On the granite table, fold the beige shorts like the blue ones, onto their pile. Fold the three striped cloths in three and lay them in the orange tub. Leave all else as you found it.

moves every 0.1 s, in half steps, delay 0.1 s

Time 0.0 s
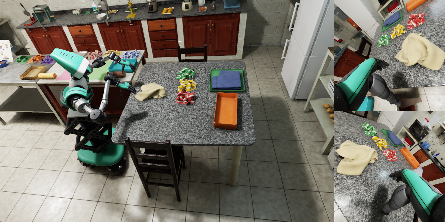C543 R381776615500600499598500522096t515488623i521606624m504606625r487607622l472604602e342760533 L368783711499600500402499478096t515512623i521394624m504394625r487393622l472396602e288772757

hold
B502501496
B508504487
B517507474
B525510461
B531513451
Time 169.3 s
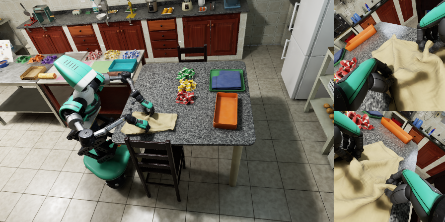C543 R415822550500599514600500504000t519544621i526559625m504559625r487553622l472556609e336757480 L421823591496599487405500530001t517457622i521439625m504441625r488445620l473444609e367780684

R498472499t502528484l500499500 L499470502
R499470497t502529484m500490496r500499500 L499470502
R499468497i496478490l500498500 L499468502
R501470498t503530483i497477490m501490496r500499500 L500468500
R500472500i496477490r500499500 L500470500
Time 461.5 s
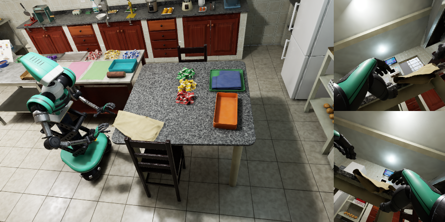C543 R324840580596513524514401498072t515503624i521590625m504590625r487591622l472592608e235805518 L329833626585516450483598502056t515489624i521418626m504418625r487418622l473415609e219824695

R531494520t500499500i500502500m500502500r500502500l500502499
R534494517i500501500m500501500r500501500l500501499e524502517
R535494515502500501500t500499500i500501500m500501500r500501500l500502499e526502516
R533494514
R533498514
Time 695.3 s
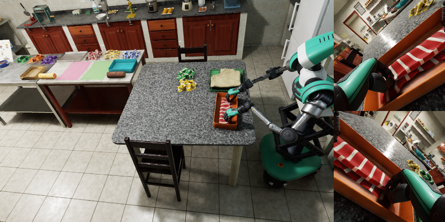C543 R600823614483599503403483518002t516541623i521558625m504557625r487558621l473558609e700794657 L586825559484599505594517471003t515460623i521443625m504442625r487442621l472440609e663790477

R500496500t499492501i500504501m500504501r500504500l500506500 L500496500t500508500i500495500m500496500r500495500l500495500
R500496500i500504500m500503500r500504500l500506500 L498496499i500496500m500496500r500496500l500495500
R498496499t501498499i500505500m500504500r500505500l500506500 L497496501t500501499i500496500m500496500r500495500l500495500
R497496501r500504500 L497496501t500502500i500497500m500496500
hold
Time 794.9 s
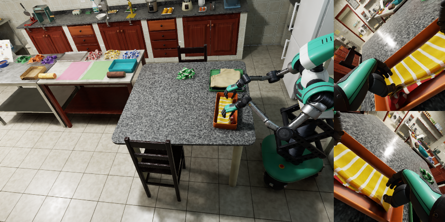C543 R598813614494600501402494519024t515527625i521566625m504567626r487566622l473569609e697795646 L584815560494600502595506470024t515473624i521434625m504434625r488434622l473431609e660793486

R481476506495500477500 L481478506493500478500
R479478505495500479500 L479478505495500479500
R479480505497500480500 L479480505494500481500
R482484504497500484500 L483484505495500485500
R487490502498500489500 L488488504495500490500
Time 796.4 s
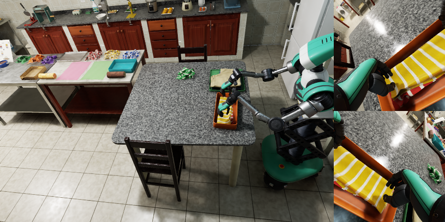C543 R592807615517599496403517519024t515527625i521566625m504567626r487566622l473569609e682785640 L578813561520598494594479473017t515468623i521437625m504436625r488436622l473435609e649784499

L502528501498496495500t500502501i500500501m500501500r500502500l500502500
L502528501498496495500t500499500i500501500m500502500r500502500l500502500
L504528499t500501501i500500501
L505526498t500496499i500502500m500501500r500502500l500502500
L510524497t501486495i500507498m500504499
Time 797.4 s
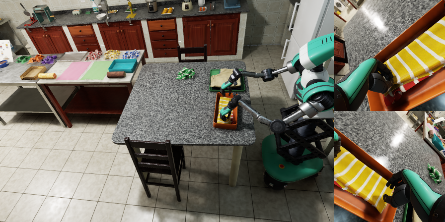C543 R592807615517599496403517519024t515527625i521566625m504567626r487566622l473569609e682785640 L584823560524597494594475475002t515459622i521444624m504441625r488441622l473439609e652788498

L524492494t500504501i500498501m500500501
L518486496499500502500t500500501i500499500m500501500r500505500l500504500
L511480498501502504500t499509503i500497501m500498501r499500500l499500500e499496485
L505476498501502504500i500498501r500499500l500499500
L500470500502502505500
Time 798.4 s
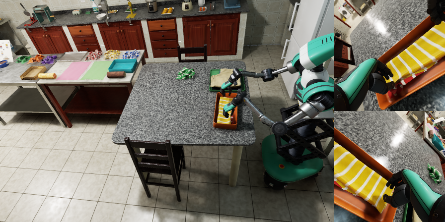C543 R592807615517599496403517519024t515527625i521566625m504567626r487566622l473569609e682785640 L587813559517598495595482473012t515467624i521440626m504439625r487439622l473437609e653788493

L484478503501502503500t500502500i500498500m500499500r500499500l500499500
L482478504501504504500t500502500i500497500m500498500r500498500l500498500
L482480504502502505500t500502500
L481482506502502505500t500502500i500498500m500498500r500498500l500498500
L483486505
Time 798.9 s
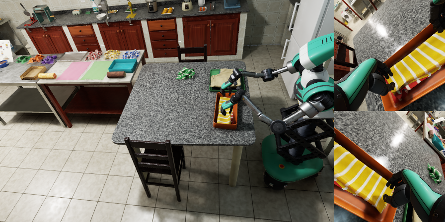C543 R592807615517599496403517519024t515527625i521566625m504567626r487566622l473569609e682785640 L583807560514599496595485471018t514469624i521436625m504437625r488436622l473434609e651785494

L486490504
hold
L498496499
hold
hold
R501492503501498503500t500499500i500502500m500501500r500502500l500502500 L499494502501504503500t501502500i500498500m500498500r500498500l500498500
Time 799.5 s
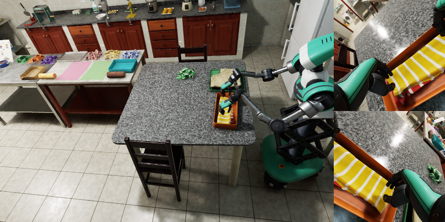C543 R592807615517599496403517519024t515527625i521566625m504567626r487566622l473569609e682785640 L580806561513599496594486470020t514470624i521436625m504436625r488435622l473433609e649784496

R500486506501494504500t500498500m500502500 L497488503502506505500t501503500m500497500r500497500
R499476510501490509500t500496500i500504500m500504500r500505500l500504500 L494478504504510508500t500505500i500495500m500495500r500495500l500495500
R497470509502488513500t501498500i500501500m500502500r500502500l500502500 L492472504503512510500t500502500i500498500m500498500r500498500l500498500
R496466511501486515500t501494500i500506500m500505500r500506500l500506500 L490470503502514511500t500506500i500493500m500494500r500494500l500493500
R493468513502486513500t500498500i500502500m500501500r500501500l500502500 L488470504505514510500t500502500i500498500m500498500r500498500l500498500
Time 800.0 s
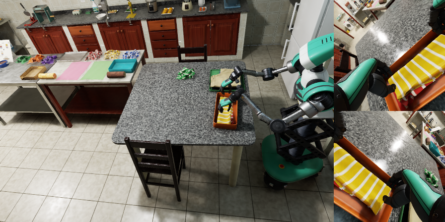C543 R591801617509600499401510513030t515524625i521569625m504570626r487570622l473572610e683785642 L579801562507600497593492463028t515474624i521432626m504432625r487431622l473429609e649783495

R491470514502484513500t500493500i500507500m500506500r500506500l500506500 L486472504505516510500t500507500i500493500m500493500r500493500l500493500
R490470516501484515500t500498500i500501500m500501500r500501499l500501500 L484472503505516510500t500502500i500499500m500498500r500499500l500499500
R488472515500484513500t500494500i500506500m500507500r500506499l500506500 L482472502505516510500t500507500i500494500m500493500r500494500l500494500
R488472517499482510500t500499500i500501500m500501500r500501500l500501500 L479472499506516508500t500502500i500499500m500499500r500499500l499499500
R483474517499482510500t500494500i500506500m500507500r500507500l500506500 L478476496506516508500t500507500i500493500m500494500r500493500l499493500
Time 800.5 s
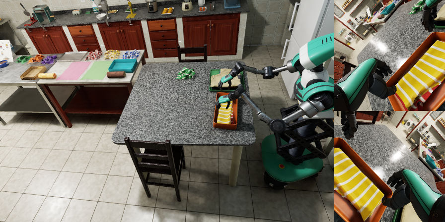C543 R588794621498600500400498498043t515518625i521576625m504576626r487576621l473579610e685784646 L574794563498600501587502450042t515481624i521425626m504424625r487424622l473422609e648781493

R481476517499482510500t500499500i500501500m500501500r500501500l500501500 L475476493506514508500t500502500i500498500m500499500r500498500l500498500
R480480514499484508500t500493500i500506500m500506500r501506500l500506500 L476478491506514508500t500507500i500493500m500493500r500493500l500493500
R479478516499484508500t500498500i500501500m500501500r501501500l500501499 L474478491506514506500t500502500i500499500m500499500r500499500l500499500
R479480516499484508500t500493500i500507500m500506500r500507500l500506499 L474480489504514506500t500507500i500494500m500494500r500494500l500494500
R479484516497486508500t500499500i500502500m500501500r500502500l500501500 L474482489504512506500t500502500i500499500m500498500r500498500l500499500
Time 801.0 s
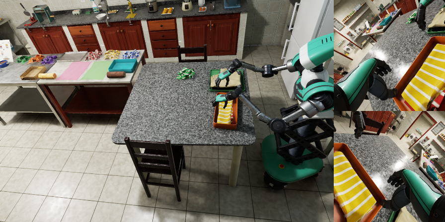C543 R583788625490600498402490483054t515512625i521581625m504581626r488582622l473583609e684781648 L567788561492599506579510439053t515487624i521419626m504419625r487419622l472416610e646778492

R483488513498488506500t500494500i500507500m500507500r500507500l500507500 L478488490502510505500t500507500i500493500m500493500r500493500l500494499
R487490508499492504500t500490500i500509500m500510500r500509500l500508498 L484490492502508505500t501510500i500490500m500490500r500490500l500492497
R492494504i500509500 L491494495
R498498499499498502500 Ll500496499
Lt500502500l501500500
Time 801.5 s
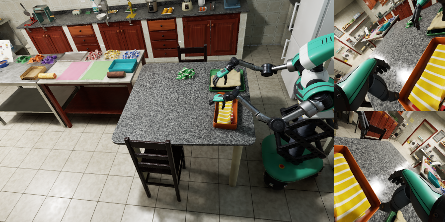C543 R579786627487599496404487475076t515501625i521592625m504593626r487593622l473594607e682778649 L563786559489599509574514434076t515499624i521408626m504408625r487407622l472406607e645776492

Ll500501501
Ll500499500
hold
B500498500
B502494500
R501500503 B505487500
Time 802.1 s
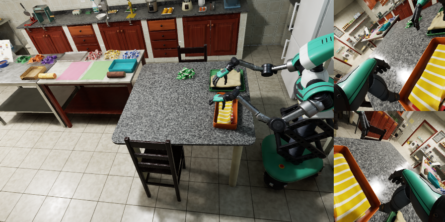C543 R579786627487599496404486475078t515500625i521593625m504593626r487593622l473594607e683778649 L563786559489599509574514434078t515500624i521407626m504407625r487406622l473405607e645776492

B508479500
B510472501
R500502506500500500500 B512465501
B514459501
B517453501
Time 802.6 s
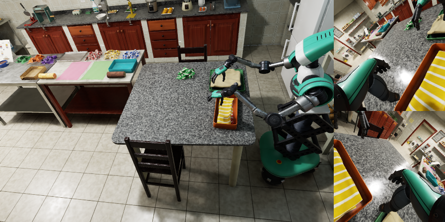C543 R578786639487599497404486475078t515500625i521593625m504593626r487593622l473594607e681778661 L561786571489599509574514434078t515500624i521407626m504407625r487406622l473406607e644776504

B519448501
B520443501
B521439501
B523435501
B524432501
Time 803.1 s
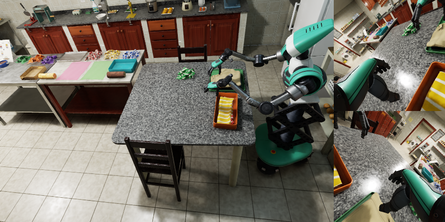C543 R574786671487599497404486474078t515500625i521593625m504593626r487593622l473594607e678778690 L558786603489599509574514435078t515500624i521407626m504407625r487406622l473406607e641776533

B525430501
B525429501
B525429501
B525429502
B525430502
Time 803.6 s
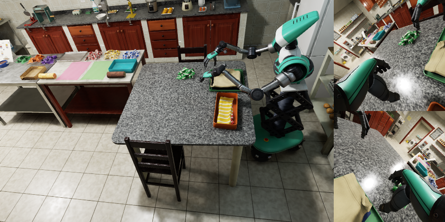C543 R569786709487599496404486474078t515500625i521593625m504593626r487593622l473594607e673778728 L553786641489599509575514435078t515500624i521407626m504407625r487406622l473406607e637776570

B524432501
B523434501
B522437501
B521441501
B519446501
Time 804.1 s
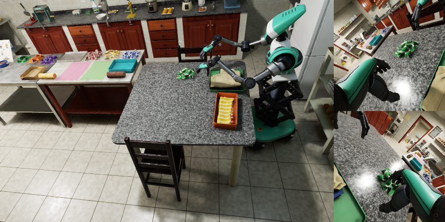C543 R565786745487599496405486474078t515500625i521593625m504593626r487593622l473594607e668778764 L549786676489599509575514435078t515500624i521407626m504407625r487406622l473406607e633776607

B518451501
B516457501
B513463501
B510469501
B508476500
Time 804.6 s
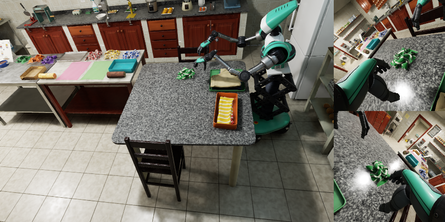C543 R561786769487599496405486473078t515500625i521593625m504593626r487593622l473594607e664778790 L546786700489599509575514436078t515500624i521407626m504407625r487406622l473406607e630776632

B506483500
B504491500
hold
hold
hold
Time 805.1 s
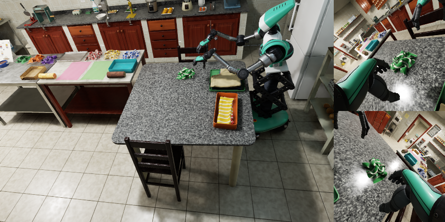C543 R560786775487599496405486473078t515500625i521593625m504593626r487593622l473594607e663778798 L545786706489599509575514436078t515500624i521407626m504407625r487406622l473406607e629776640

hold
hold
hold
hold
hold
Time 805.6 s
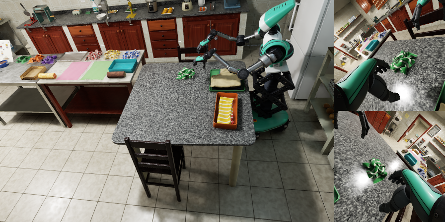C543 R560786775487599496405486473078t515500625i521593625m504593626r487593622l473594607e663778798 L545786706489599509575514436078t515500624i521407626m504407625r487406622l473406607e629776640

R491500495499500502500 L493500508502500501500
R480502491499502504500 L485502518503498503500
R466504483500504506500 L477504530504498506500
R459506479499504508500 L470508536504498506500
R453510477499504510500 L467510539506496508500
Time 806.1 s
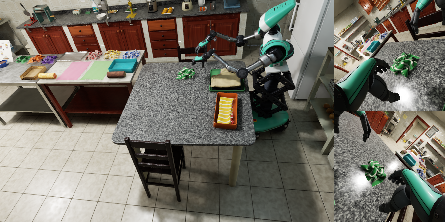C543 R555786772484599496405483475078t515500625i521593625m504593626r487593622l473594607e661778796 L542786710486598511575518437078t515500624i521407626m504407625r487406622l473406607e628776643

R455514478497504509500 L466514541506496508500
R455516478499506510500 L469516540506496508500
R457520478498506512500 L468518537507496509500
R456524480498506512500 L468522535507496509500
R457526483498506512500 L469526534507496509500
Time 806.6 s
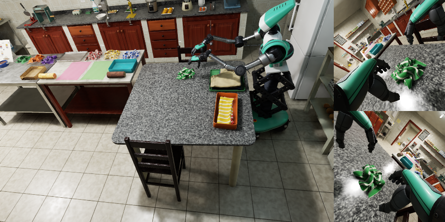C543 R543791767475597495406474479078t515500625i521593625m504593626r487593622l473594607e657776788 L532791721479597516576526441078t515500624i521407626m504407625r487406622l473406607e627774652

R459528483498506512500 L470530532507496509500
R460532486498506512500 L468532529507494511500
R462534487497506514500 L469534527507494511500
R464538489497506514500 L472536524509494512500
R469544491499506515500 L474542518509494512500
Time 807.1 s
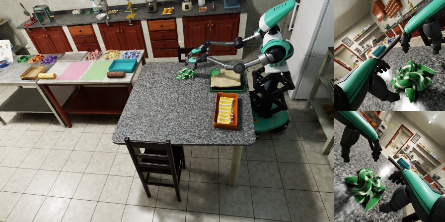C543 R532799763465593494408464485078t515500625i521593625m504593626r487593622l473594607e654776781 L524799729471594520576535446078t515500625i521407626m504407625r487406622l473406607e627774661

R473544492498506516500 L478546515508494513500
R477548494498506516500 L480546514508494513500
R480548497497506514500 L483546511509496512500
R486542497498504512500 L487540508507496511500
R492530499499502508500 L492530504506496508500
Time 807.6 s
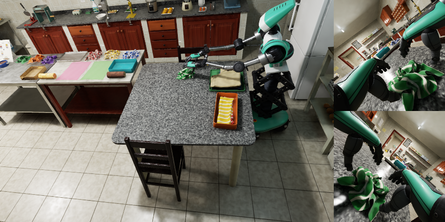C543 R525811761453588494412453490078t515500625i521593625m504593626r487593622l473594607e653777775 L518811732461588526574547452078t515500625i521407626m504407625r487406622l473406607e628775667

R496516501501502504500 L497516501
hold
hold
hold
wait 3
R502498501
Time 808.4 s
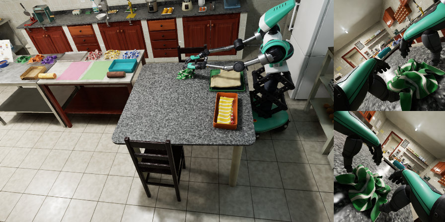C543 R524814761450587495414450491078t515500625i521593625m504593626r487593622l473594607e652776773 L517814733458587527573550454078t515500625i521407626m504407625r487406622l473406607e629775669

hold
hold
hold
R500504500 L500504500
R500508500 L500510500
R500514500 L500516500
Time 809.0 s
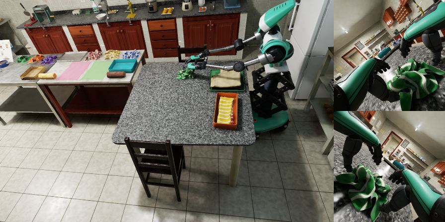C543 R524814762450587495414450491078t515500625i521593625m504593626r487593622l473594607e652777773 L517814733458587527573550454078t515500625i521407626m504407625r487406622l473406607e629775669

R500516500 L500520500
R499518497 L500522500
R499518497 L500522500
R499520497 L499522502
R500520500 L499522502
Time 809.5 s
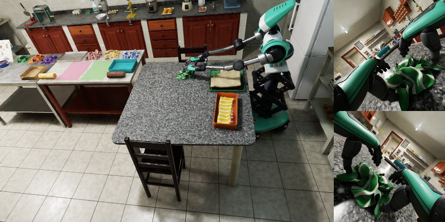C543 R524819761450587495414450491078t515500625i521593625m504593626r487593622l473594607e651775771 L517820733458587527573550454078t515500625i521407626m504407625r487406622l473406607e628773672

R500516500 L500518500
R500510500 L501512498e497480516
L501508498e498484512
Le498492506
hold
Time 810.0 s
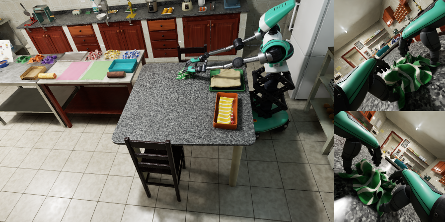C543 R524822761450587495414450491078t515500625i521593625m504593626r487593622l473594607e650773769 L517823732458587526573550454078t515500625i521407626m504407625r487406622l473406607e628768676

hold
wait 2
R500502500 L502500501
R500504500 L502502501
hold
R500504500 L500504500
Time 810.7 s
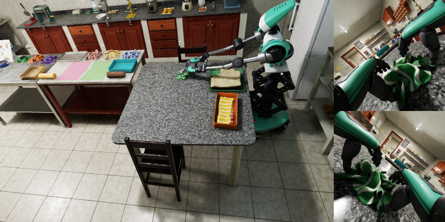C543 R523822761450587495414450491078t515500625i521593625m504593626r487593622l473594607e649772768 L517824733458587526573550454078t515500625i521407626m504407625r487406622l473406607e628768676

R500506500m500500499 L500504500
Rt501500499
L502504501
R501504498499498502500
Rt501498500
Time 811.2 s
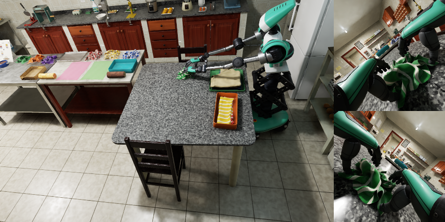C543 R524823761451587495414450491077t515502624i521593625m504593625r487593622l473594607e649771768 L518824733458587526573550454077t515499625i521407626m504407625r487406622l473406607e628768677

R500502500
hold
hold
R502504501500502500500t500497500 L499502497t500502499
R507504505501502498500 L503502492500498500500
